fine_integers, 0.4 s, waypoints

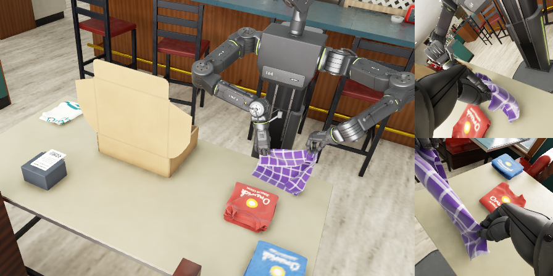R 434 60 134, -40 19 -90, 89 32 -32, 0, tips 13 34 105, 18 43 106, 3 40 105, -10 38 102, -24 40 92. L 435 232 212, -4 -8 -100, 41 91 -9, 0, tips 12 -31 105, 17 -40 105, 2 -42 106, -10 -38 102, -23 -40 92. Base. Camera 1671 240 1031, -77 -28 -58, -40 91 9
43435,5961,13403,-16081,-21594,1187,0,1303,3364,10537,1756,4261,10556,314,4046,10522,-1040,3791,10175,-2352,3995,9170,43475,23155,21210,-6606,-30449,1368,0,1153,-3091,10509,1734,-4041,10489,224,-4170,10565,-1008,-3787,10172,-2314,-3953,9197,0,0,0

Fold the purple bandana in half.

43650,3846,19184,-16892,-22553,673,0,1575,5952,9321,1603,2720,9864,350,3463,10230,-1036,3862,10214,-2336,4074,9166,43787,21817,24859,-2979,-31167,1038,0,1535,-5521,9443,1611,-2739,9922,381,-3405,10165,-1008,-3782,10172,-2310,-4026,9194,-8,-1,-1
